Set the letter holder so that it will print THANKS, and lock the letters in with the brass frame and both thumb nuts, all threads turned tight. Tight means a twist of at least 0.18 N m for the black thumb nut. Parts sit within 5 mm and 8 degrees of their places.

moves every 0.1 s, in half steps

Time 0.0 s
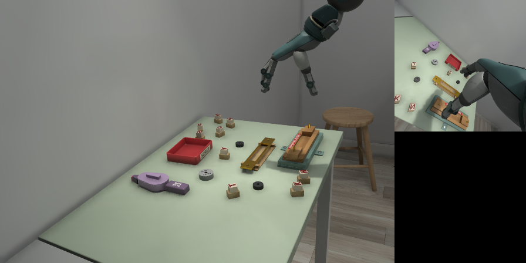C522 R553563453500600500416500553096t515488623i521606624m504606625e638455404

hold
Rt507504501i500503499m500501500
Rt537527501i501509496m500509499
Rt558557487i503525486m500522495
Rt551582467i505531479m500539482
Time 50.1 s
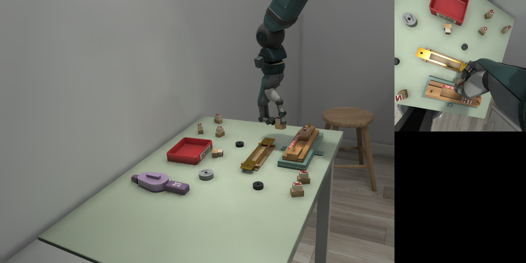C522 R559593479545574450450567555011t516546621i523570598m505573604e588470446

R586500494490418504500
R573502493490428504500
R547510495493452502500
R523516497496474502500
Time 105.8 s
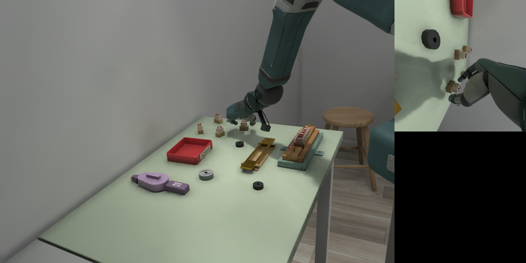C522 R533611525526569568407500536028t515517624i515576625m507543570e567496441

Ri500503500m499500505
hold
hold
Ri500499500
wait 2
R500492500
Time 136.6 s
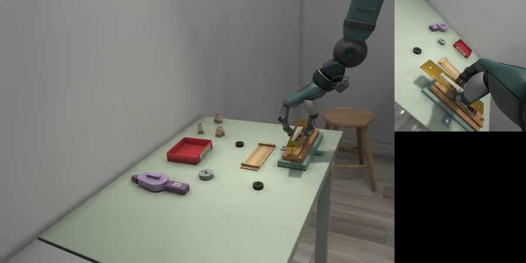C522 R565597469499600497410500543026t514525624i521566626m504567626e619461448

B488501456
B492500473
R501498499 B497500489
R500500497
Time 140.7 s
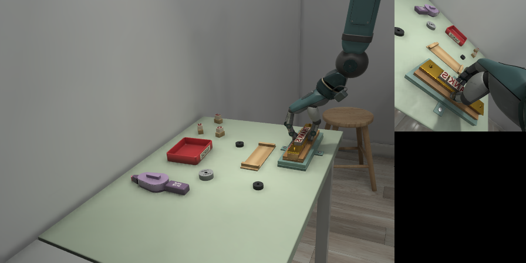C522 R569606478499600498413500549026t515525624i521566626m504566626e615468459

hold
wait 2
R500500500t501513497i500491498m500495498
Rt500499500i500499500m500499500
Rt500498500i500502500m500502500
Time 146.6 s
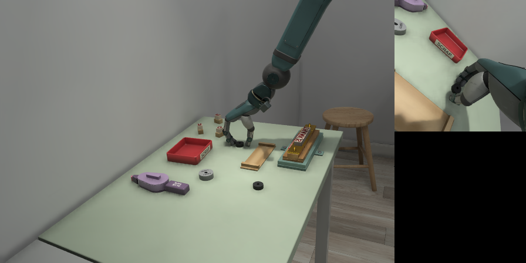C522 R526615496500600500410500543032t515520624i521568625m504566625e597488466

Ri500497500m500496500
Ri500497500m500496500
Ri500497500m500496500
Ri500497500m500496500
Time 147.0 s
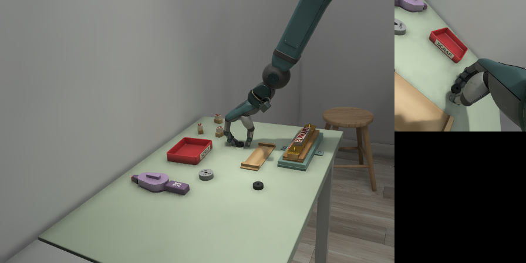C522 R526615496500600500410500543028t515520624i521564625m505561625e597488466

Ri500502500m500495500
Rm500495500
Rm500495500
Rm500495500
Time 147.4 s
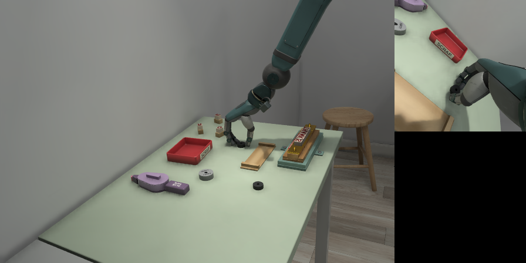C522 R526615496500600500410500543026t515520624i521567625m505556625e597488466

Ri500502500m500495500
Rt500502500m499500500
Rt501510499i500496500m500499499
Rt501518496i500491498m500498498
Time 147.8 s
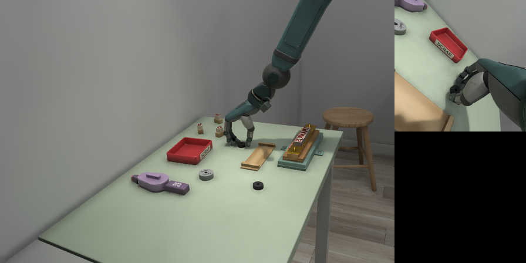C522 R526615496500600500410500543023t515523624i521566625m504555625e597488466

Rt502522495i500488497m500495497
Rt501517495m500493496
Rt499516496i499492498m501490496
Rt499516496m501489496
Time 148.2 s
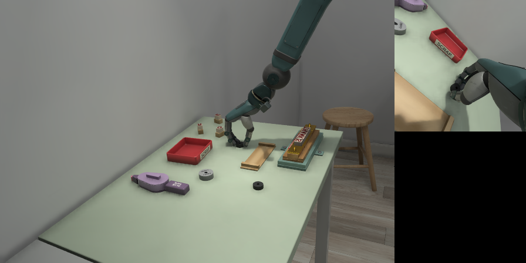C522 R526615496500600500410500543016t517527624i521561624m504555625e597488466

hold
hold
hold
R503488500
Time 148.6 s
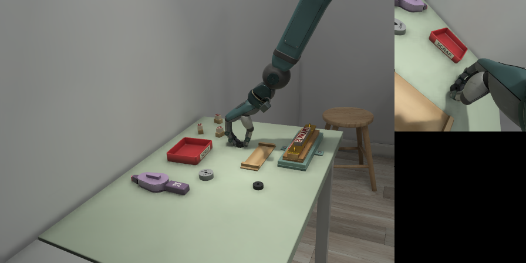C522 R526615496500600500410500543016t517526624i520560624m504554625e597488466

R503470500
R500438500t498514496i500495498m501492495
R506418500t497511497i500497499m501492496
R524420504500502500500t497512497i500496499
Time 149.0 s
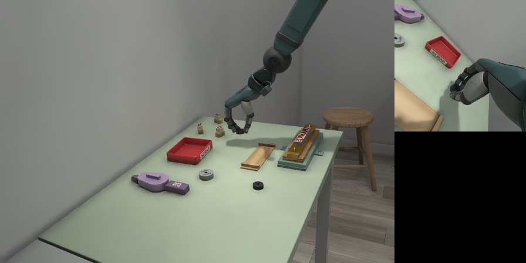C522 R527601496500600500410500544016t516526624i521561624m504554625e602481464

R551440510500506500500t497511497i500497499
R582466512500510500500
R608488512500514500500t498512497i500496499
R620498510499514499500t498514496i500495498m501491495
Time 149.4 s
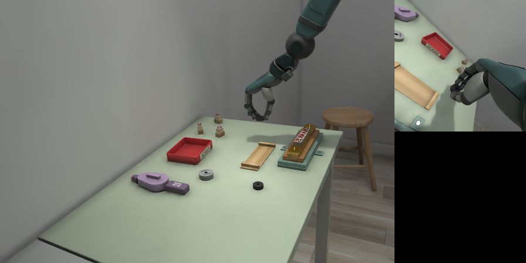C522 R546595498499600500414499551017t515526624i521561624m504555626e613470462

R623502507499514499500t499516496i500494498m501490495
R620502502499516499500t499517496i500493498
R617502496500516500500t499517495i500494498
R606502494501514499500
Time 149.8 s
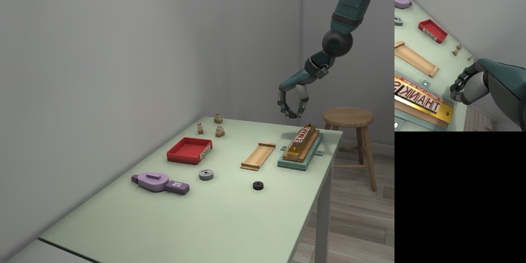C522 R570595498499600500420499560016t515526624i521560624m504555626e624463462

R589504494500510497500
R556514496500506497500
R527522498t498515496i499495498
R508520500500502500500t498511497i499498499m501491495
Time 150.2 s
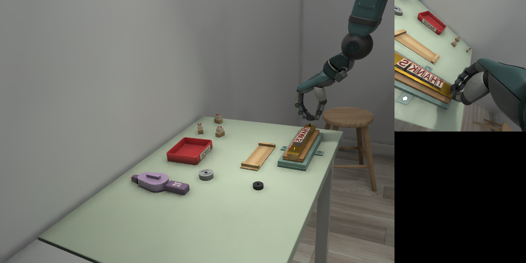C522 R580598497500600500422500563016t515526624i521560624m504555626e627462463

hold
hold
Rm500491496
hold
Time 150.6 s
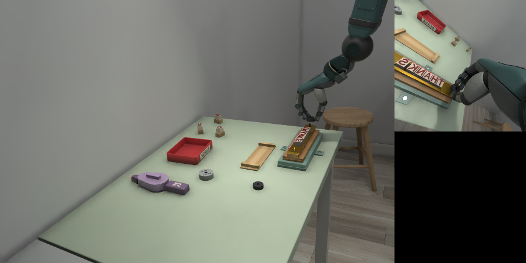C522 R580599497500600500423499563017t515526624i521561624m504555626e626463464

hold
hold
R499504501
R497510503
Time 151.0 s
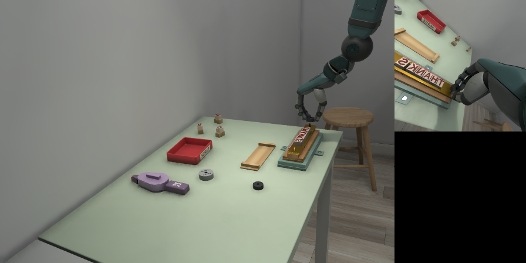C522 R580599497500600500423499563017t515526624i520561624m503555626e626463464

R496512504
R497510503
R497508500
R500506497
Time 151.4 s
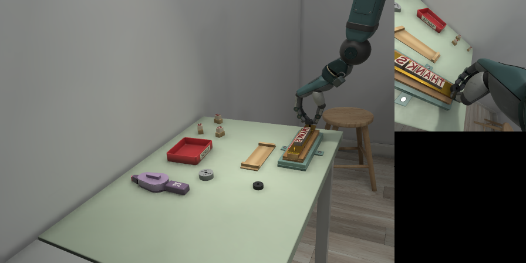C522 R579601497500600500423500563017t515526624i520561624m503555626e624465465

hold
Rt498511498m501490495
R503500500
hold
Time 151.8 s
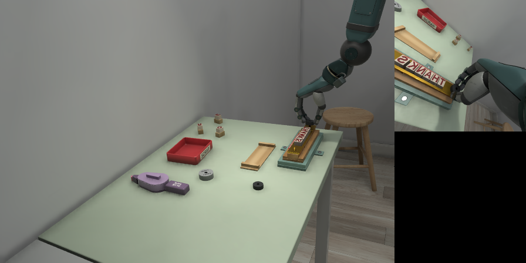C522 R580602497500600500423499563017t514526624i520561624m503555626e624465466

R501500501
R500502503
hold
R499500501
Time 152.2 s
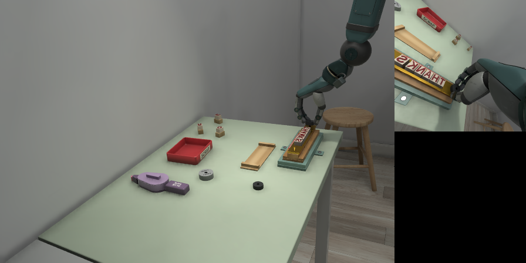C522 R580602497500600500423500563017t514526624i520561624m503554626e624465466

R497500500
hold
R500504500
R501506499
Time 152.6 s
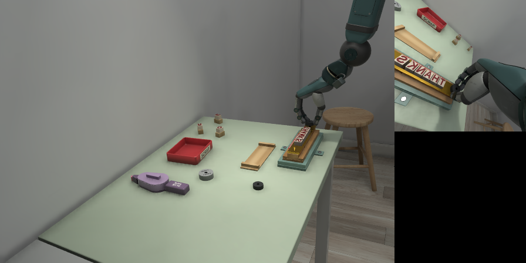C522 R579602497500600500423499563016t514526624i520561624m504554625e623465466

R501506499
R500506500
hold
Rt500513496i500496499
Rt500516496i500495499m501491495
Rt500518495i500494499m501490495
Rt500513497i500496499m501493496
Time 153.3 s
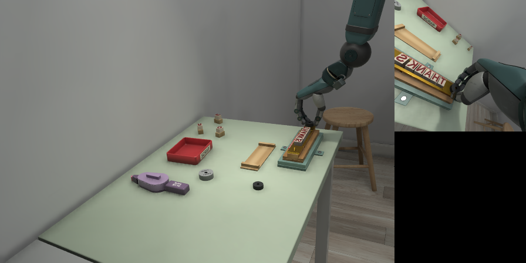C522 R579603497500600500423499563017t514525624i521560624m504553625e623466467

Rt500504499i500499499m500498499
Rt500499500i500501500m500501500
Rt500497500i500504500m500503500
Rt500495500i500505500m500505500
Rt501489500i500515501m500521501
Rt501492500i500511501m500518500
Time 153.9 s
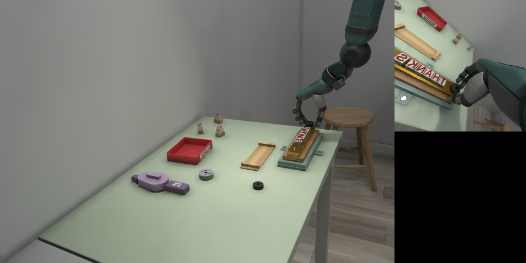C522 R579603497500600500423500563035t514518624i521570624m503566626e623466467

Rt501498500m501515500
Ri500502501
Rm500502500
hold
hold
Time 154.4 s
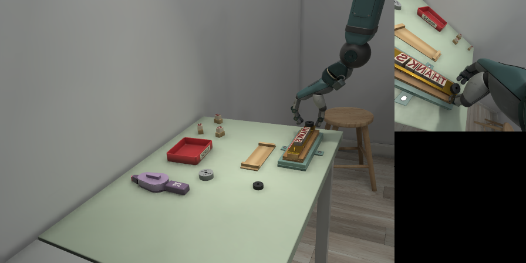C522 R579603497500600500423499563042t515518624i521575626m504575625e623466467

R500488500t500495500i500506500m500506500
R500476500t500483500i500518500m500518500
R501470499500498497500t500480500i500520500m500520500
R501472499501494496500
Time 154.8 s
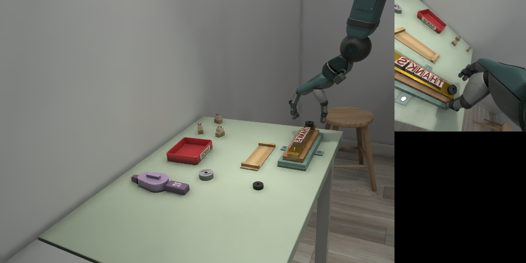C522 R580599497501600500422500562076t515502624i521593626m504593625e626463464

R503480500508476486500
R506488503516456471500
R507490504522434460500
R509488505525418454500
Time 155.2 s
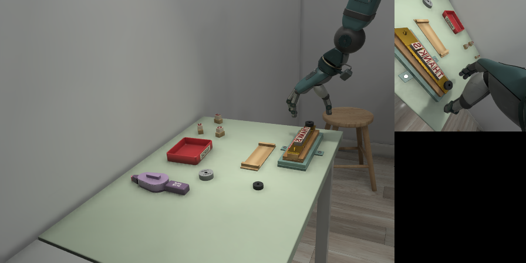C522 R582596498519597517406513532084t515497624i521596626m504596625e629461461

R507488507526408453500
R504488507525406454500
R502488507522404457500
R500488506519402457500
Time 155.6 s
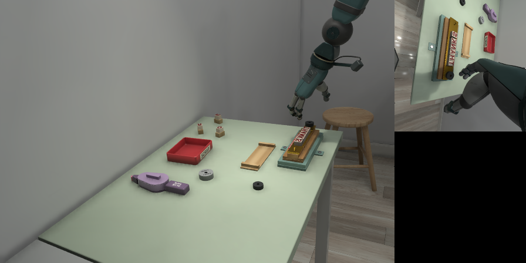C522 R583593501526583550414543472084t515497624i521596626m504596625e629460459

R500488506516400460500
R497488506513400463500
R494490506511400466500
R493492504506398467500
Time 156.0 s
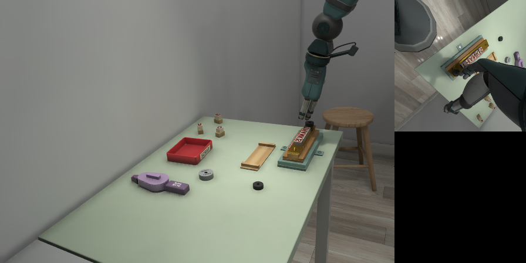C522 R581590503502573568466565432084t515497624i521596626m504596625e628460458

R493494502504398470500
R492494500501398473500
R491496497498400476500
R491498497495406479500
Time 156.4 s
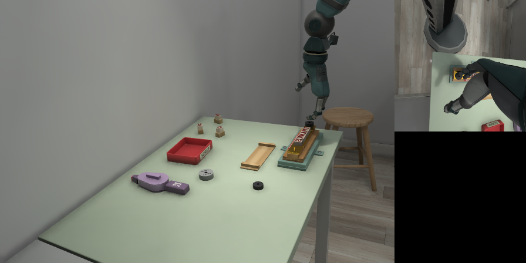C522 R578589502469576557532565431084t515497624i521596626m504596625e627461459

R493502496494426483500
R496506496494448489500
R497510497497472494500
R500512500
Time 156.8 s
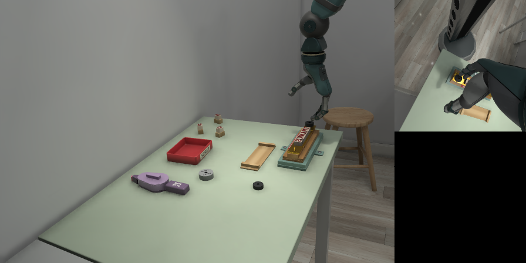C522 R577591501458580542557560443084t515497624i521596626m504596625e625462460

R500508500
R500504500
hold
hold
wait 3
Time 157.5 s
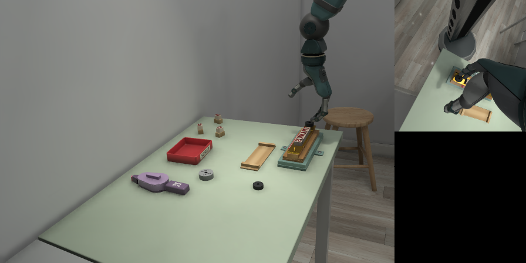C522 R577592501458580543556560443084t515497624i521596626m504596625e624463461

R489502509
R482504516
R485506513
R494508506
